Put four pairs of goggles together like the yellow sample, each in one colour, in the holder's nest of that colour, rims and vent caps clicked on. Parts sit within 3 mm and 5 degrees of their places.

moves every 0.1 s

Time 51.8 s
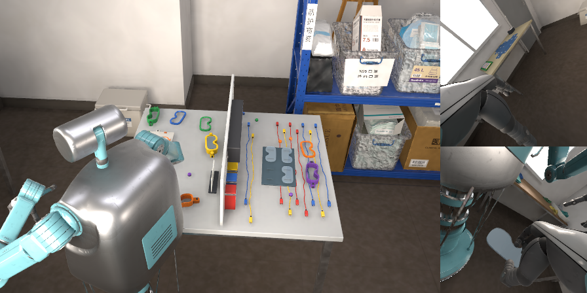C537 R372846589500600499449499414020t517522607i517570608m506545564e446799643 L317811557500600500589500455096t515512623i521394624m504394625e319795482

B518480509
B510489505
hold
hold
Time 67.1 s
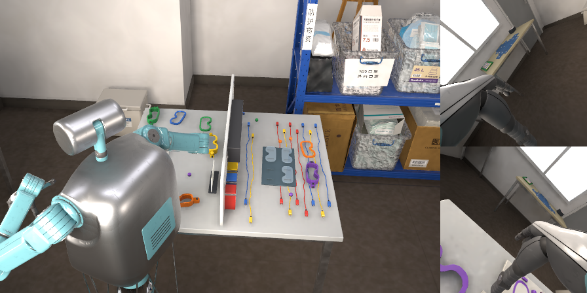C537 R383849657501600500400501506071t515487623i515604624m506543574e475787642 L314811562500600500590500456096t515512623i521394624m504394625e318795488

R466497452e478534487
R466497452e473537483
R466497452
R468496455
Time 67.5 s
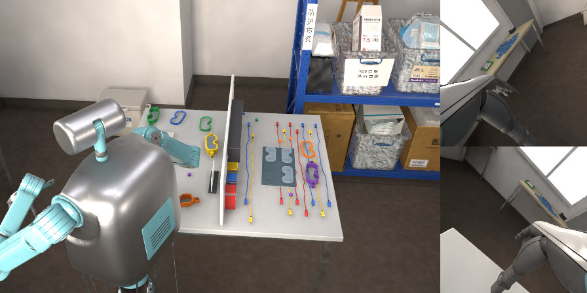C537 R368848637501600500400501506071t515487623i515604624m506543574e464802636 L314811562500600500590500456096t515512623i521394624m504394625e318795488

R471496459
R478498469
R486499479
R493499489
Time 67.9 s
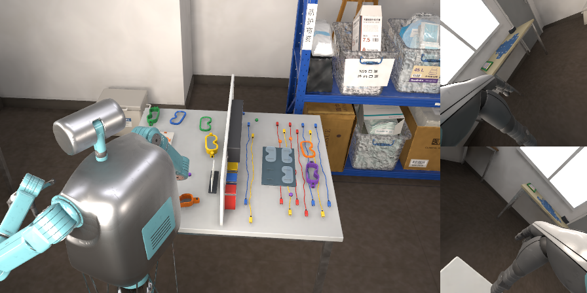C537 R359847624501600500400500506071t515487623i515604624m506543574e454811630 L314811562500600500590500456096t515512623i521394624m504394625e318795488

hold
hold
hold
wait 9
B497502500
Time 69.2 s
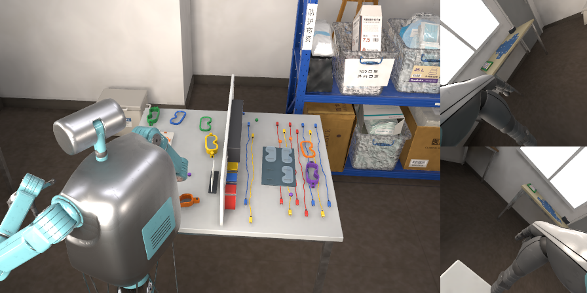C537 R358847623500600500400500506071t515487623i515604624m506543574e453811630 L314811562500600500590500456096t515512623i521394624m504394625e318795488

B491508500
B482516501
B472525502
B464532502
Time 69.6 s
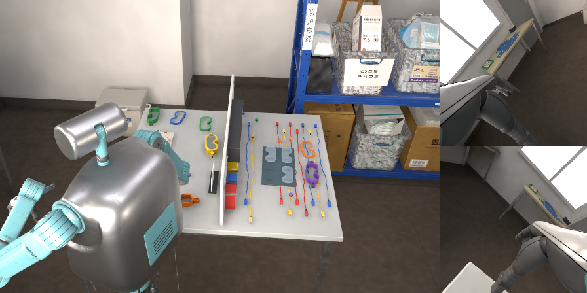C537 R361847614501600500400501505071t515487623i515604624m506543574e456811621 L318811553500600500590500457096t515512623i521394624m504394625e322795479

B458536502
B454539502
B452541502
B453541502
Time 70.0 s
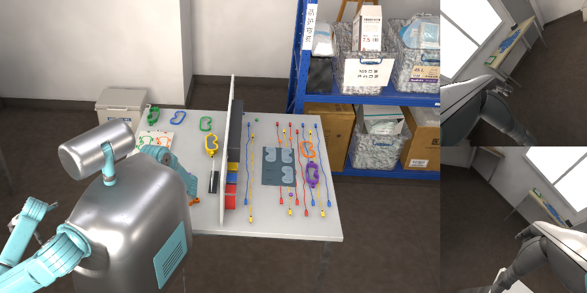C537 R371847590500600500400500505071t515487623i515604624m506543574e466811598 L328811529500600500590500457096t515512623i521394624m504394625e332795455

B456539502
B460534502
B467528502
B475521501
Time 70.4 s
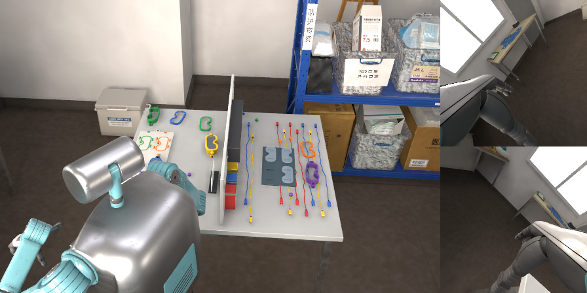C537 R381846568500600500400500504071t515487623i515604624m506543574e475811576 L337811506500600500591500458096t515512623i521394624m504394625e342795433

B484514501
hold
B495498499
B489492496
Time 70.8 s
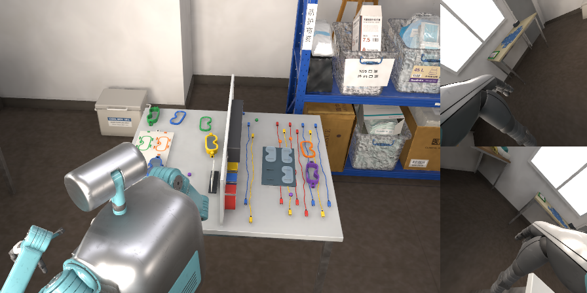C537 R383847563501600500400501504071t515487623i515604624m506543574e478811571 L340811502500600500591500458096t515512623i521394624m504394625e345795428

B478488494
B469484492
B461481490
B454477488
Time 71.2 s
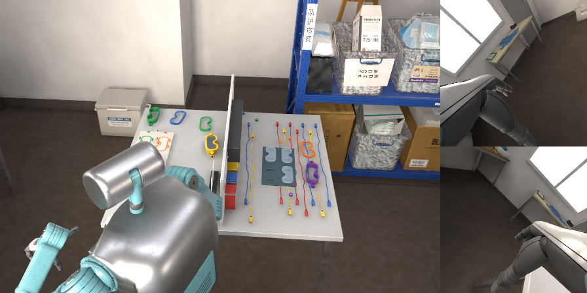C537 R399847565501600500400501506071t515487623i515604624m506543574e494811571 L354811505500600500590500456096t515512623i521394624m504394625e358795431

B448474487
B444472485
R501500500 B442471484
B441470484
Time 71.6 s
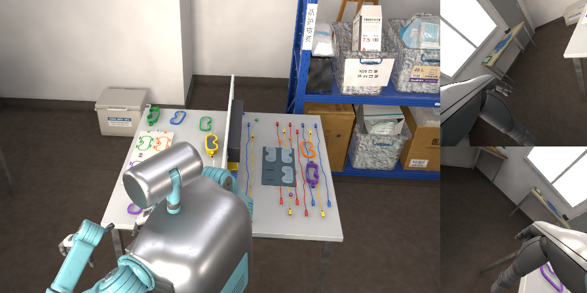C537 R430847567500600500401500511071t515487623i515604624m506543574e525811569 L383811509500600500588500452096t515512623i521394624m504394625e383795435

B440469485
B441470485
B444471485
B448474486
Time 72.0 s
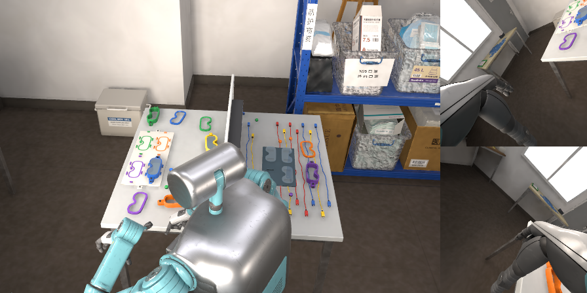C537 R463847568500600500401500515071t515487623i515604624m506543574e558811566 L413811512500600500585500448096t515512623i521394624m504394625e409795438

B454476488
B460479489
B468483491
B476488493
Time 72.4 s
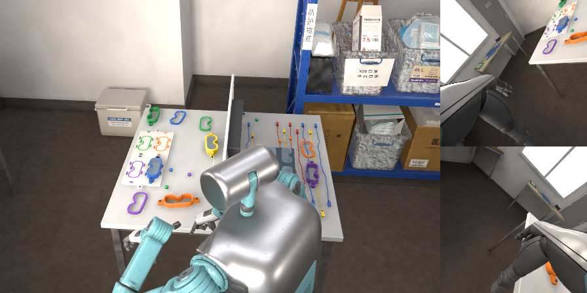C537 R486847568500600500402500519071t515487623i515604624m506543574e581811563 L435811514500600500583500445096t515512623i521394624m504394625e428795440

B485492496
B493496499
B497497500
B497494499
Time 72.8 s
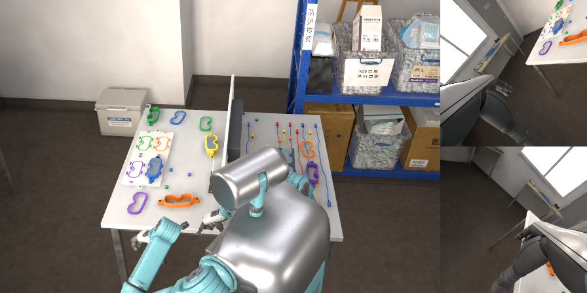C537 R492847568500600500402500519071t515487623i515604624m506543574e587811562 L440811514500600500583500444096t515512623i521394624m504394625e433795440

B493488499
B489482498
B485477498
B482472497
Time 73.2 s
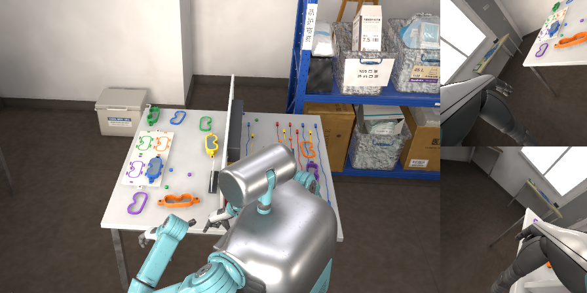C537 R499847572500600500402500520071t515487623i515604624m506543574e594811565 L447811518500600500583500444096t515512623i521394624m504394625e440795444

B480468497
B477464497
B474459496
B472455496
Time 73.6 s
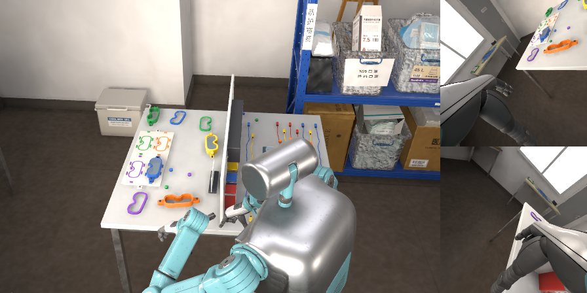C537 R517847580501600500402501521071t515487623i515604624m506543574e612811572 L464811526500600500582500443096t515512623i521394624m504394625e457795453

B470452496
B468449495
B466446495
B464444495
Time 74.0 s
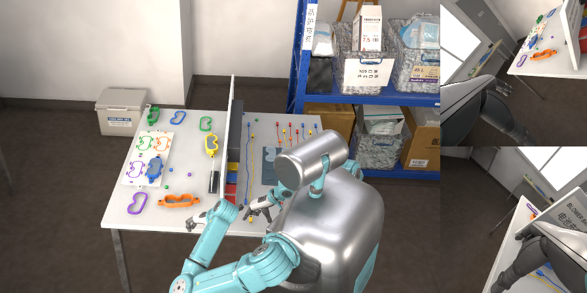C537 R543847590500600500403500522071t515487623i515604624m506543574e637811581 L489811538500600500581500442096t515512623i521394624m504394625e481795464

B463442495
B463440494
B462439494
B461438494
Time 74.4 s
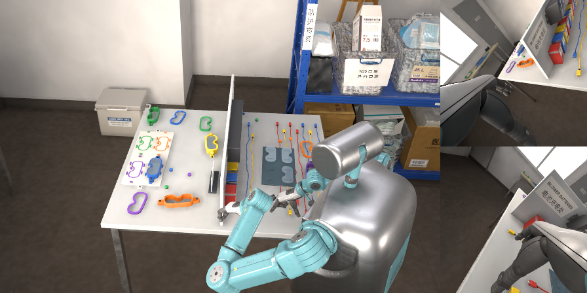C537 R573847603500600500403500524071t515487623i515604624m506543574e667811592 L518811551500600500580500440096t515512623i521394624m504394625e509795478

B461438494
B461438494
B462439495
B462440495
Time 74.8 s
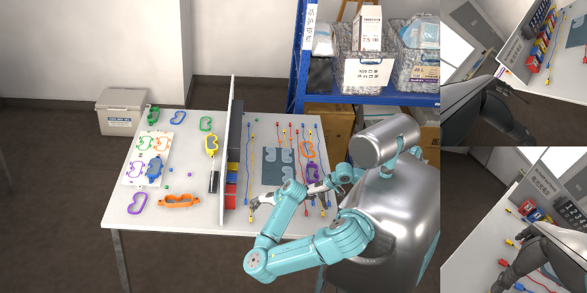C537 R605847615500600500403500526071t515487623i515604624m506543574e699811602 L549811564500600500579500439096t515512623i521394624m504394625e538795491

B463442495
B464444494
B466446495
B468449495
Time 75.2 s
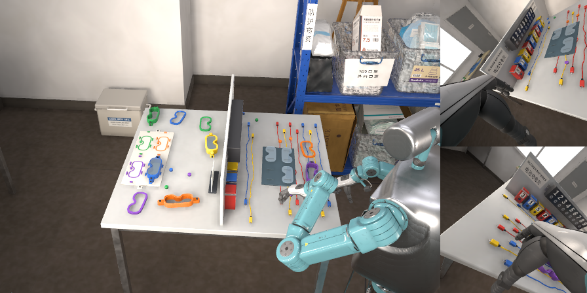C537 R634847625500600500404500527071t515487623i515604624m506543574e728811611 L578811576500600500578500438096t515512623i521394624m504394625e565795503

B470452496
B473455496
B475459496
B477464496
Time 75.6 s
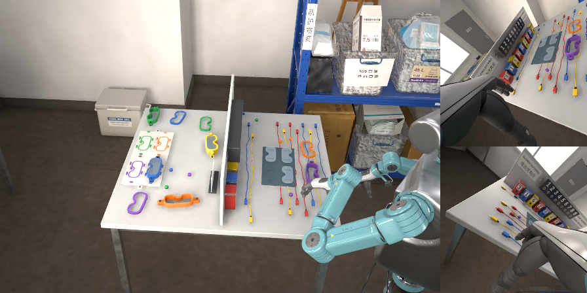C537 R657847634500600500404500528071t515487623i515604624m506543574e751811619 L600811585500600500577500437096t515512623i521394624m504394625e587795512

B480469497
B483473498
B486477498
B489482498
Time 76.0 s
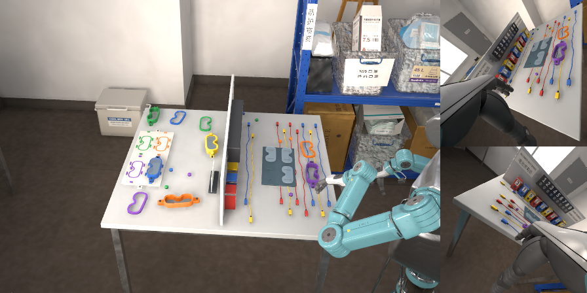C537 R672847638500600500404500529071t515487623i515604624m506543574e765811623 L614811590500600500577500436096t515512623i521394624m504394625e600795517

B493488499
B496494500
B499497500
B505494503
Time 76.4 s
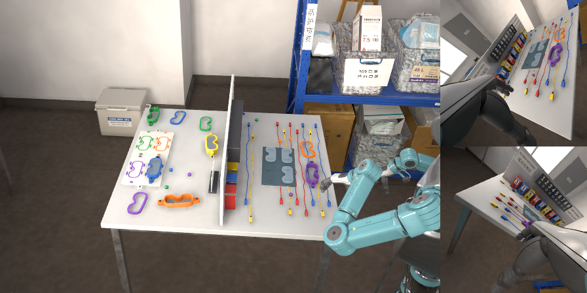C537 R675847640500600500404500529071t515487623i515604624m506543574e769811624 L618811591500600500577500436096t515512623i521394624m504394625e604795519

B512487507
B519479511
B525471514
B531465517
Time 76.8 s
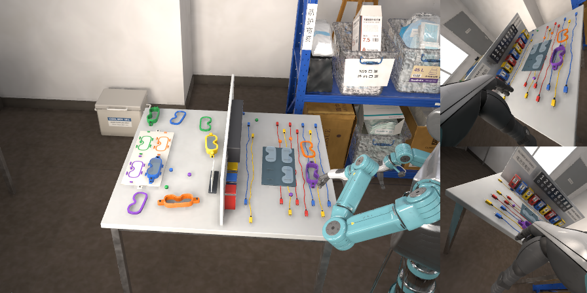C537 R672847650500600500404500526071t515487623i515604624m506543574e766811637 L616811600500600500579500438096t515512623i521394624m504394625e604795527

B536460520
B540456523
B543453524
B545451525
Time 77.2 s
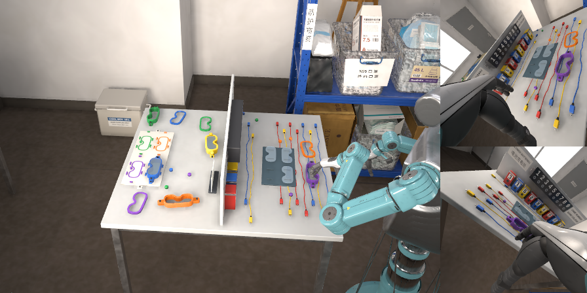C537 R664847673500600500402500520071t515487623i515604624m506543574e758811666 L611811619500600500583500444096t515512623i521394624m504394625e604795545

B546451526
B545451526
B543453524
B541456522
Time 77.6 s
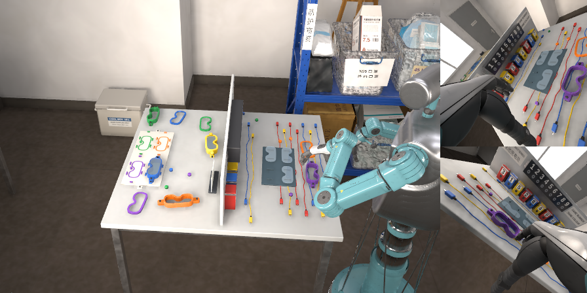C537 R652847698500600500401500512071t515487623i515604624m506543574e747811698 L604811640500600500587500450096t515512623i521394624m504394625e603795566

B537460521
B532465518
B526471515
B520478511
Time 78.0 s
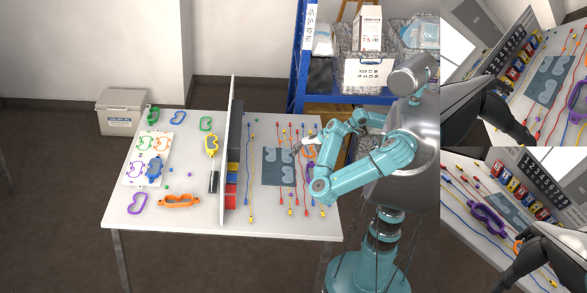C537 R642847716501600500400501507071t515487623i515604624m506543574e737811722 L597811656500600500589500455096t515512623i521394624m504394625e600795582

B513485508
B506493504
hold
hold
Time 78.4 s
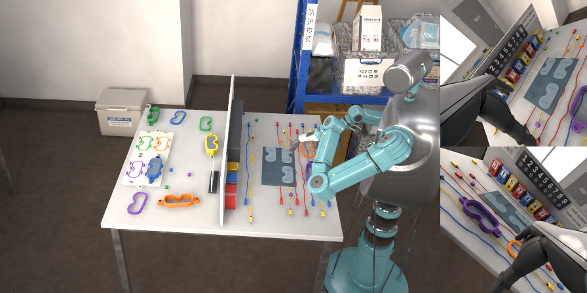C537 R639847720500600500400500505071t515487623i515604624m506543574e734811727 L596811659500600500590500457096t515512623i521394624m504394625e600795585

hold
hold
R490500505t500504502i500498501 L504509507500498500500t500499500i500501500m500501500
R478500509t500509502i500493501 L508519514500496500500t500494501i500506501m500507500
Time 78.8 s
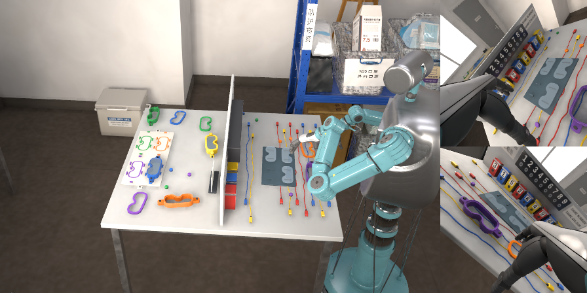C537 R638847721500600500400500505070t515489623i515604624m506543574e733812727 L596812660500600500591500457096t515512623i521395624m504394625e600796586

R464500515500501500500t500513501i500488501 L512530523500493500500t500489501i500511501m500512500
R455500519t500511499i500488497 L515538529500491500500t500485501i500514501m500512500
R449500522500501500500t500509495i500489491 L519544533500490500500t500487500i500512500m500512500
R446499522t500510490i500488484 L520545534500489500500t500488500i500511500m500512500
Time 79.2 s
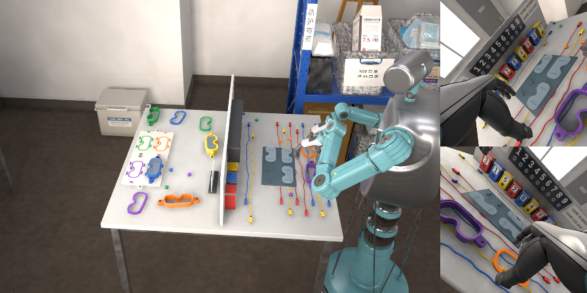C537 R621847728501600500400501506046t515504623i515587622m506543574e715814730 L602827671500600500595499469072t515496625i521410626m504408625e608803596

R445499523500501501500t501511484i500496492 L520546534500489500500t500498500i500500499m500501500e526513532
R446499523500502501500t500505491i500497493 L519546534501490501500t500493500i500503500m500502500e527510532
R449500521t500503495i500499498 L517544531501491501500t500496500i500504500m500505500e527509529
R454500519t499501501i500496497m500500499 L516541526501492500500m500505500e522504527
